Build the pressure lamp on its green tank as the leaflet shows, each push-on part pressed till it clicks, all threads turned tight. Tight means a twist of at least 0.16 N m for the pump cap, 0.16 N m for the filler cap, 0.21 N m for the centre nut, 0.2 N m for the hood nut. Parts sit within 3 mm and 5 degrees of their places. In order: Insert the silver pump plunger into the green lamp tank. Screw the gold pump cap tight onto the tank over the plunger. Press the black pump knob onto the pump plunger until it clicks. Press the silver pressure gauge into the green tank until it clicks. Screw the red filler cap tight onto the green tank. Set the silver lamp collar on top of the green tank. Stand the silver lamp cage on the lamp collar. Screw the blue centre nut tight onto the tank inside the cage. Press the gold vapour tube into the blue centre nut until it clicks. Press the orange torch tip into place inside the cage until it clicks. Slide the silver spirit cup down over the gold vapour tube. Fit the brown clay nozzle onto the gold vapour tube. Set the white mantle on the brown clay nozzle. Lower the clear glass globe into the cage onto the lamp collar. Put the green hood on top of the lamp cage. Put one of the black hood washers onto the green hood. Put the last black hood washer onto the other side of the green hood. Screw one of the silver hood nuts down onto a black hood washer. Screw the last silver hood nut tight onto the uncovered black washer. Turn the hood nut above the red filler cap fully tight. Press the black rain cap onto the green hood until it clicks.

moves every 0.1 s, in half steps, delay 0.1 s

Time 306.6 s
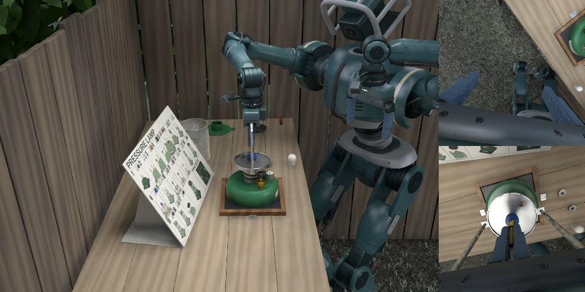C527 R519669587498600500508500600008e511610662 L594637543500600500446500584110e668589530

R500512500
R500510500
R500508500
R500510500
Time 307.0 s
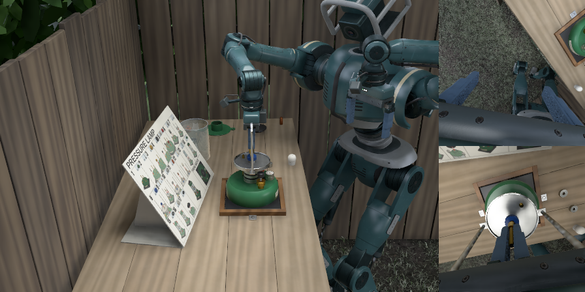C527 R520671587498600500508500600008e510611662 L594637543500600500446500584110e667589530

R500510500
R499510502
R499514502
R499518502
